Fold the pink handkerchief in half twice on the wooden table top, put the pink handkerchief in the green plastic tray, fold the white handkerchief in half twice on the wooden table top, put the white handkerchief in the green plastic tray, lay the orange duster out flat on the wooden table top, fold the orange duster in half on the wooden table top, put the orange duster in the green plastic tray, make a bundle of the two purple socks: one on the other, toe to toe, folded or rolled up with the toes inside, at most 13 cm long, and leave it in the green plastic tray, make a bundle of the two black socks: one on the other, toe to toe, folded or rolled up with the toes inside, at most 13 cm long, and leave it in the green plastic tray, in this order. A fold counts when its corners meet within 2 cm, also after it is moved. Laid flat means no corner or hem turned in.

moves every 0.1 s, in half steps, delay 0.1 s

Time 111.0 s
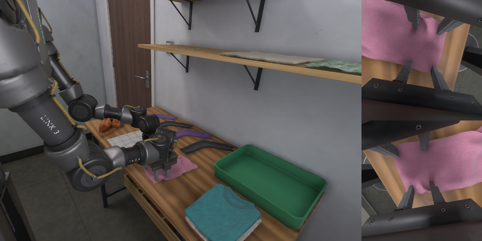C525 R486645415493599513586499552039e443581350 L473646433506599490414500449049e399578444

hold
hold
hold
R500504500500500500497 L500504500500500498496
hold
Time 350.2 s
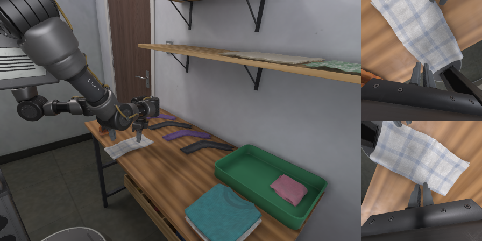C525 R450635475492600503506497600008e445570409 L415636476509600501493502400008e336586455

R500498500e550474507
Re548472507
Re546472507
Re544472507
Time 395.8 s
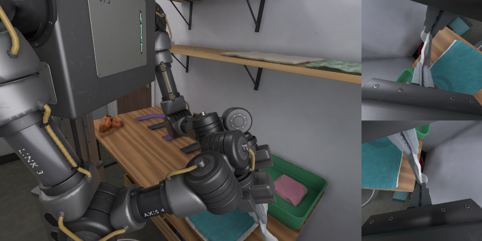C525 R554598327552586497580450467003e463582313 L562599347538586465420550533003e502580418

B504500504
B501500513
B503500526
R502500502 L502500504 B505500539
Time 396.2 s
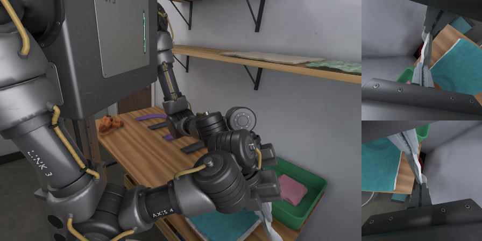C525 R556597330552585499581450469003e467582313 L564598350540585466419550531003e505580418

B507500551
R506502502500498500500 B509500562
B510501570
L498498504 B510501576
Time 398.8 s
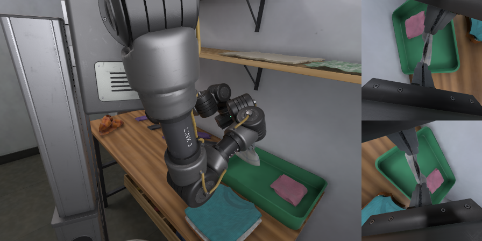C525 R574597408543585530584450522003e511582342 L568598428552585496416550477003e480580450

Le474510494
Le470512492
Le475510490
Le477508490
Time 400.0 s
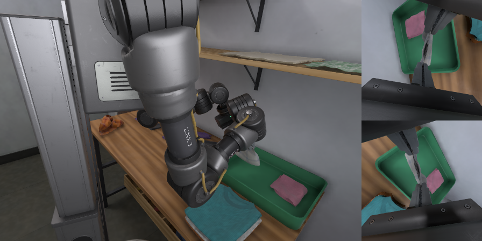C525 R574597408543585530584450522003e511582342 L568598428552585496416550477003e470583445

R517502509500496500500 L515502509500496500500
R517504509498496500500 L515502509500496500500
R517504509500494500500 L515502511500496500500
R519504511500494500500 L515502511500494500500
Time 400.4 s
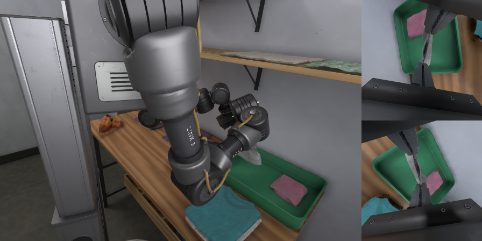C525 R577598409542585531583450525003e514581343 L571599430552585497417550475003e472583445

R521504511500494502500 L517504511500494500500
R521504511500494502500 L517504511500494500500
R523504514500494500500 L519506513500494502500
R525506514498494500500 L519504513500492500500
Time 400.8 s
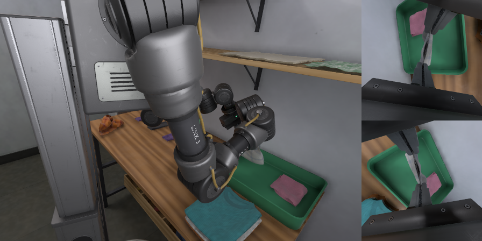C525 R581599412540586533582451528003e518580344 L574599432552585499418550472003e475582447

R527506514500492500500 L521504513500492500500
R527506516500492500500 L523506516500492500500
R529506518500492500500 L525506518500492502500
R531508518500492502500 L523508516500490502500
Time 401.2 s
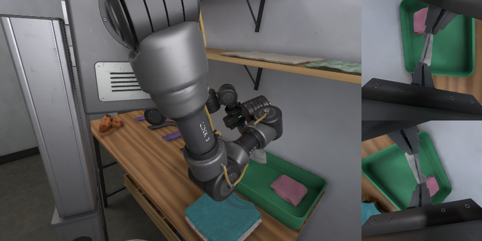C525 R586600415539586534581451532003e525577343 L578600435552586502419549468003e478580448

R533510518500490502500 L525508516500490500500
R535510520500490500500 L527510518500490500500
R537510522498488500500 L527510520500488500500
R539510525498488502500 L529510520498486502500
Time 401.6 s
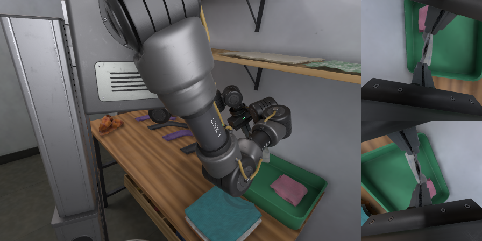C525 R592602419536586536579451538003e534573343 L583602438551586505421549463003e483578450

R540510527498486502500 L531512520498486502500
R542512529500484502500 L533512522498486502500
R544514529500484502500 L531512522498484504500
R544514529498484504500 L531514520498484504500
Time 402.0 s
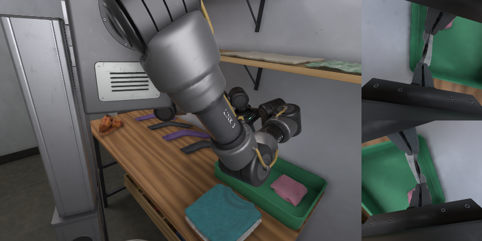C525 R601604424531587538575453546003e544567345 L590605442549587509424547454003e488576450

R540516527498484504500 L531516518498484502500
R536518526498484502500 L529518520500484502500e530480508
R531522522498486502500 L525522518498486504500e528482506
R525526520498488504500 L519528515496488506500e524484498
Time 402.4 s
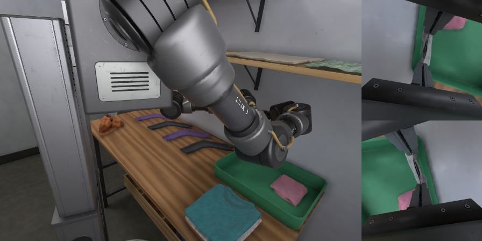C525 R610609430524588540570456556003e554555351 L597609447545588514430545445003e496571451

R519536515496494506500 L517536513494492506500e521488487
R515544511494498508500 L515544511496498506500e519486485
R506544504494500508500 L506544504496500506500
R498538496496500506500 L496540498496500506500
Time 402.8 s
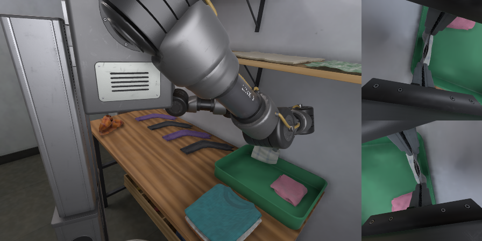C525 R614615433519590539570460560003e557549357 L600615449541590512431540440003e500569449

R485532485496500504500 L485534487496500504500
R475528476 L475528478498500502500
R472526474500500500500 L472524474
R473526476502500498500 L473524476502500498500
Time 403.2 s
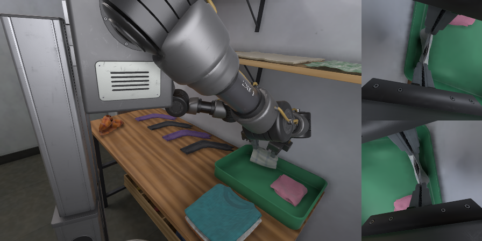C525 R612622431516592536571464561003e557549358 L598623447539592510429537439003e499569447

R477524481504500496500 L477524481502500496500
R479524483504500494500 L479524483504500494500
R481522485504500494500 L481522485
R483522485504500494500 L483522485504500496500
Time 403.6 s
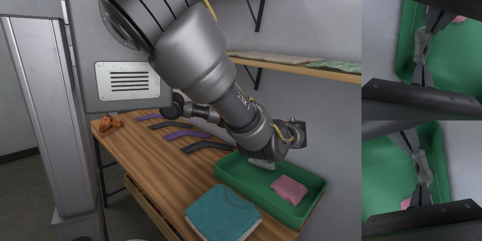C525 R607627427518591538570461560003e552558350 L593628443541591512430539440003e494573447

R485522487 L485522487504500494500
R487522487504500494500 L485520487504500494500
R489518489504500494500 L487518489504500494500
R487520489504500494500 L489518491504500494500
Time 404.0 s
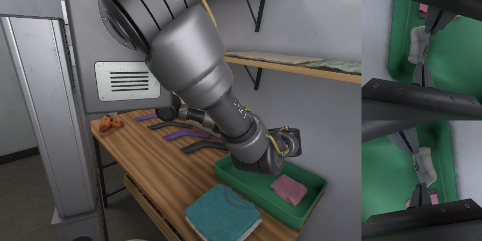C525 R604631424521589541569457559003e548563345 L590632440544589514432543442003e490575447

R491516491504500494500 L491518491504500494500
R491518491504500494500 L490518493504500496500
R492516494504500494500 L491518491504500496500
R490518493504500496500 L492518494504500496500
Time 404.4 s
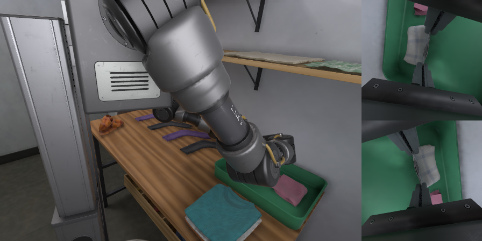C525 R602635422525587543567452557003e545567340 L588636438547587517433548443003e488576447

R494510496 L494510496
hold
R500500500
L500500500
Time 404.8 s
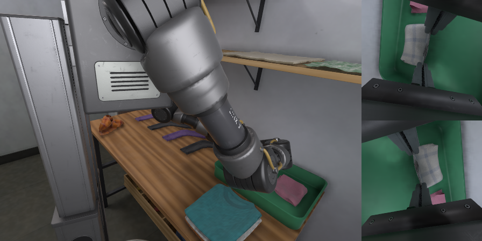C525 R600638421526585545566450556003e543568338 L586638438548585519434550444003e487577447

hold
hold
L500500500
L500500498
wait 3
R496502498500498498500 L496502498500500498500
R494506494502498496500 L494504496502500496500
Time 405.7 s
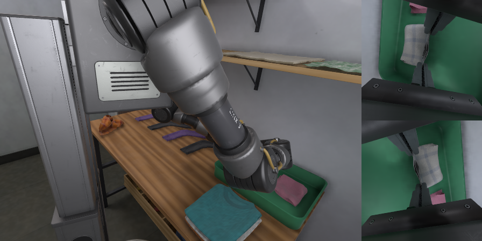C525 R601638421526585545566450556003e543568338 L587638437548586519434550444003e487576447

R491512491502500496500 L490510493
R491512491504500496500 L491512491502500496500
R491516491504500496500 L489516491502498496500
R493518492 L490518493504500496500
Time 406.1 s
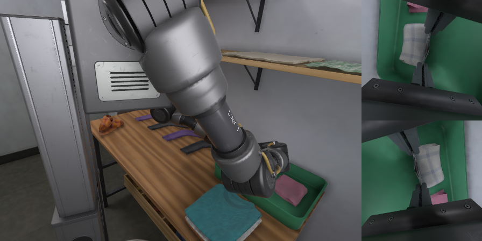C525 R599639420528584547565448556003e542570335 L585640436550584520435552445003e485577447

R494516494502500498500 L494516494
R494514496500500498500 L498512496502500498500
L498508498
hold
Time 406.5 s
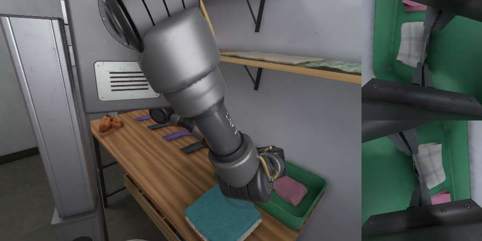C525 R598642419530582549563445554003e540572333 L584642435552582522436555446003e485577446

hold
hold
R498504498498500502510 L498502502500500502511
R498500498 L498500502
L500500500
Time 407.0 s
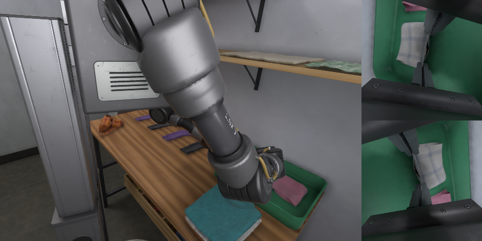C525 R598642419530582548563445554007e540572333 L584642435553582522437555446003e485578446

R502496502 L500500500
hold
hold
hold
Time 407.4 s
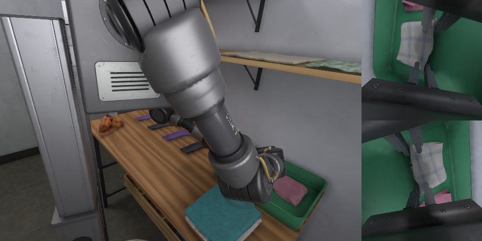C525 R598642419530583548563445555014e540572333 L584642435552582522436555446014e485578446

hold
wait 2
R494496498500500502503 L496494496498500502503
R490490493500500502505 L491490491498500502504
R489484489498500502500 L487484489498500502500
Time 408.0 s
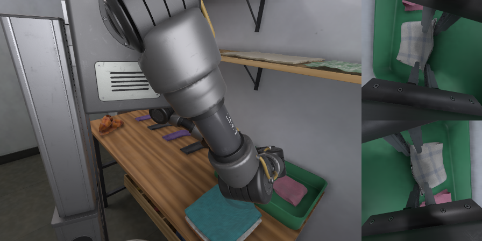C525 R597642419529583548564446555014e540572333 L584642435552583522436554445014e484578446

R487482487498500504503 L485482489498500504503
R487478487496500506500 L487476487496500506500
R487474485494500506500 L485474487494500506500
R487466487494500508500 L485468489494500508500
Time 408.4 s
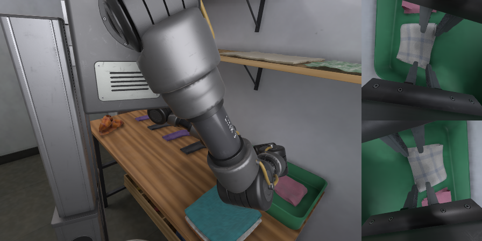C525 R595638416527584546565448556021e539573330 L581638432550584520435551444021e483579447

R487462487493500510500 L485462491493500510503
R489460489493502510500 L488458493493502510500
R491460489491504509503 L490460497491504509500
R493462488491506509500 L492464499491506509500
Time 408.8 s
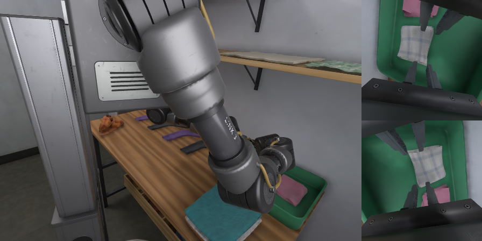C525 R592631413523588542568455558021e539572329 L578631430545588515432545442024e481579447

R497464488493508510500 L494466502494508508500
R497470490494508508500 L494470502495508508500
R497474492494506508500e498498528 L494474502496508506500
R498478494496506506500 L496478502496506506500
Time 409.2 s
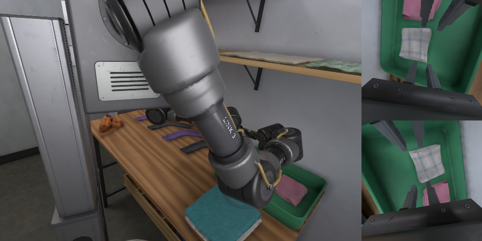C525 R591624411519591537573462556024e540572333 L576624430540591509427538444024e480579447

R500482494498504504500 L498482504496504504500
R500490496498502502500 L500488502
R500496498
hold
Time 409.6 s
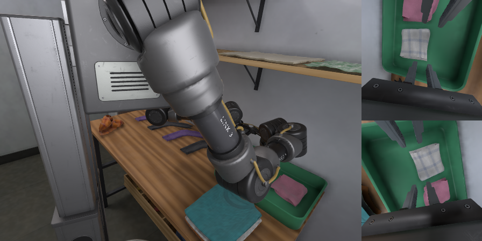C525 R591620410518592534576465555024e540571336 L576620431538592505424534445024e480580445

L500500502
hold
hold
hold
R498500502
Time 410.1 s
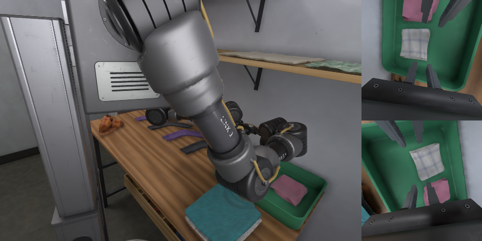C525 R591620410518592534576465555024e540571337 L576620431538592505424535445024e480580445

hold
hold
hold
R492492494498506500500 L498490502502504502497
R485486487498512498500 L496480506502506502495
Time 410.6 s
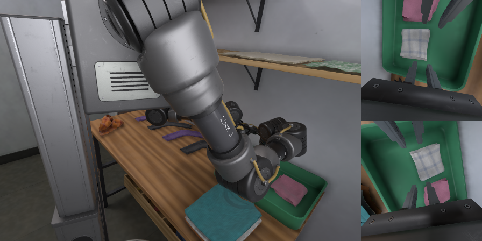C525 R591620410518592534576465555024e540571337 L576620431538592505424535445024e480580445

R477482484496516494500 L493470510504508500500
R475482480496518494500 L489470513504508500497
R471482480496520494500e447524509 L489472515504510500500
R467488476494520494500e435530510 L486480523504512500497
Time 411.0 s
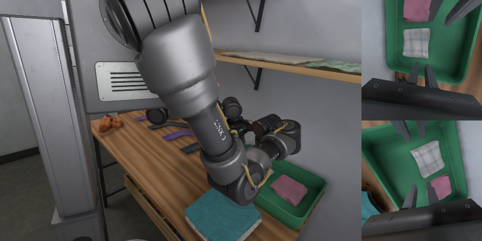C525 R587617407524592530580464548024e534575337 L575615433538592506421535450016e480580447

R462494473494520494500e430530502 L480488529506514500500
R460498471494518496500e434528492 L476494537506514500497
R456500469496518496500e441524482 L469496544506514500500
R452500467496518496500e450520475 L464498554506516502500
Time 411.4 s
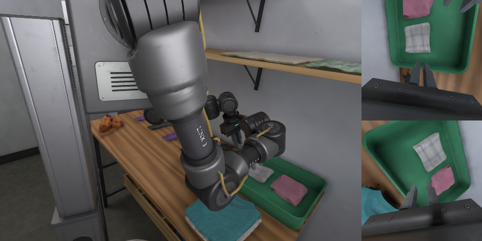C525 R580615402531592524585462538024e520580338 L571612438538592505417537459010e476581449

R452500467496520496500 L458498563506518502500
R452500469496520496500 L455498569506518500497
R454502469494518496500 L451498573508516501500
R456502471496516496500 L451498575508514501500
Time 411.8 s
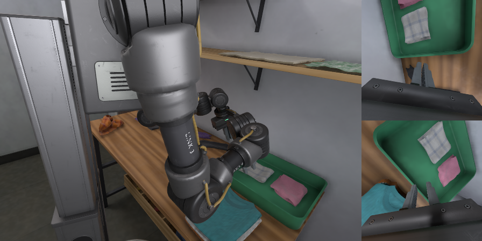C525 R570615395536592517588460527024e511584332 L563612450538593504412537470004e468584448

R459500475496516498500 L453498573506512502500
R465500480496514498500 L457500569504512502495
R467500482496512498500 L460500564506510502500
R475500484498510498500 L464502554506508500500
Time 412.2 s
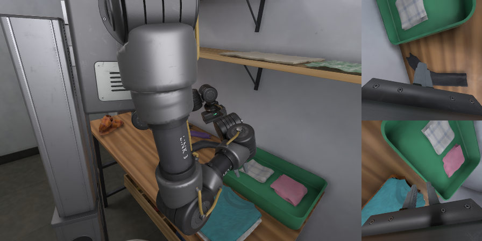C525 R562615390540591510589459518024e506585327 L553611465537593504409537481000e462585442

R485502491e497502482 L478502533
Re512498477 L491500513500502500500
R500500498e522496471
Re524496469
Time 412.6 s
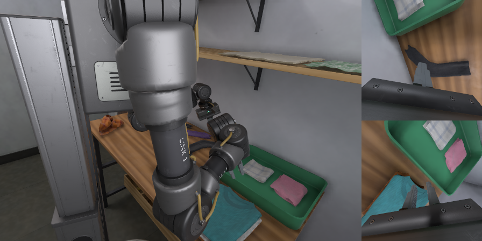C525 R558615388541591508590458514024e506585322 L548611473537593505409538485000e461585438

R496500496500502500500 L495500512502502500500
R486500493498504498500e514498477 L482500529502504500500
R484500493498506498500e509496483 L480500531502504500500
Re507498488 L487500517
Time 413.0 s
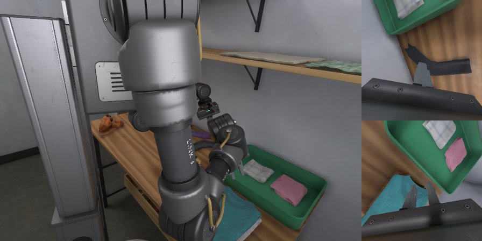C525 R557615387542591507590458513024e509585317 L547611475537593505408538487000e462585437

hold
hold
hold
B500500499
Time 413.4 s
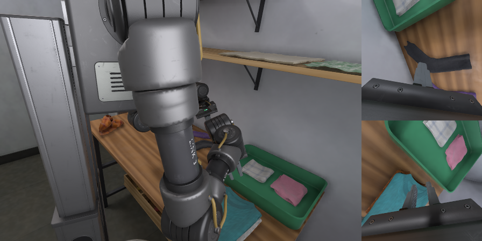C525 R556615387542591505590457512024e510584316 L546611477537593505408537488000e462585436

B499500492
B496500479
B494500463
R498498496 L500498496 B492500449
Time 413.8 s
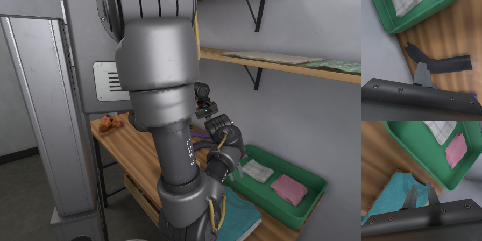C525 R556615384542591504590458510024e508584315 L547612475537593504408537490000e463585436

L500498494 B490501438
B489501430
L500500498500502500500 B488501425
R500500500 B488501424
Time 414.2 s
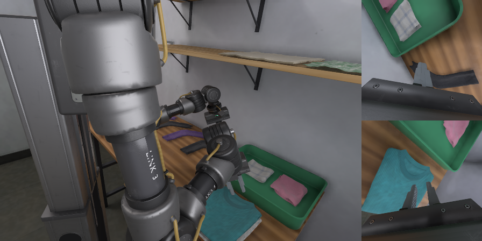C525 R552615365542591497590458494024e493585305 L559611455537593498407537505000e469585432

B488501425
B489501429
B489501435
B491501445
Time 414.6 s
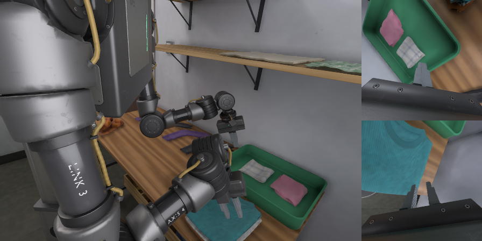C525 R542615342541591488587457475024e472585296 L569611429536593489411537526000e476585425

L500500502 B493500458
R500500502 L500500504 B495500472
B497500487
R502500504 L500500504500498500500 B495500496
